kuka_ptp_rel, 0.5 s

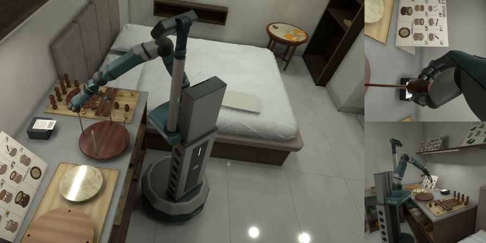R joints -66 17 106 11 -42, 316 536 1051, 47 6 -88, -13 99 0, 28, tips 16 24 124, 24 67 126, 6 67 125. Torso joints 610. Base. Camera -781 835 2048, 49 -51 -71, -63 -77 11

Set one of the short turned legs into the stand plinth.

PTP_REL {A1 -0.07, A2 6.21, A3 3.48, A4 -9.70, A5 0.05}
GRIP(12.8)
